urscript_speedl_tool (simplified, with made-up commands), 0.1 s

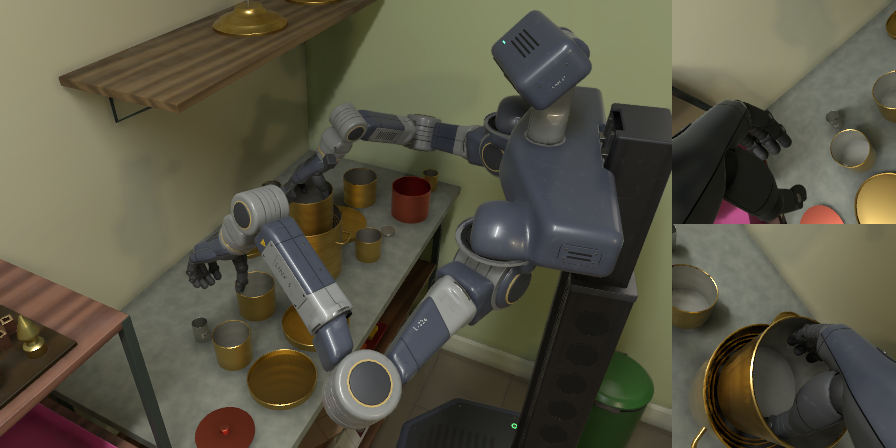R -68 763 1147, 13 99 0, -97 12 19, 88, tips 13 10 127, 22 113 120, 4 112 127, -14 109 121, -28 76 109. L -210 682 775, 0 100 0, 85 0 -53, 43, tips 15 -18 124, 21 -75 125, 4 -76 125, -12 -76 122, -28 -78 110. Base. Camera 970, -1 58 81, 100 1 0

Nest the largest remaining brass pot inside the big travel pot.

right: speedl(in_tool([0.000, 0.002, 0.011, 0.00, 0.00, 0.00]), a=5)
right: rq_move(0)
right: set_thumb([0.000, 0.000, 0.000])
right: set_index([0.000, 0.000, 0.000])
right: set_middle([0.000, 0.000, 0.000])
right: set_ring([0.000, 0.000, 0.000])
right: set_little([0.000, 0.000, 0.000])
left: speedl(in_tool([0.000, 0.000, 0.000, 0.00, 0.00, 0.00]), a=5)
left: rq_move(140)
left: set_thumb([0.000, 0.000, 0.000])
left: set_index([0.000, 0.000, 0.000])
left: set_middle([0.000, 0.000, 0.000])
left: set_ring([0.000, 0.000, 0.000])
left: set_little([0.000, 0.000, 0.000])
set_base([0.000, 0.000, 0.00])
